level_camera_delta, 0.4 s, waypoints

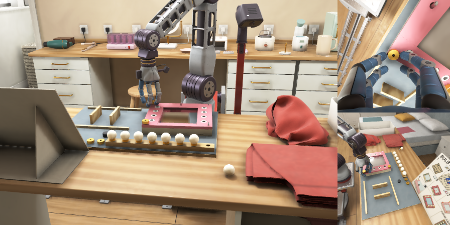R -87 447 1256, 0 100 1, 47 1 -88, 28, tips 19 -22 147, 18 22 146, -18 22 147, -18 -22 147. Base. Camera 1314, -1 37 93, 100 2 0

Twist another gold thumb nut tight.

R514500491499390499501t500499500i500500500m500500500r500501500 B500500500
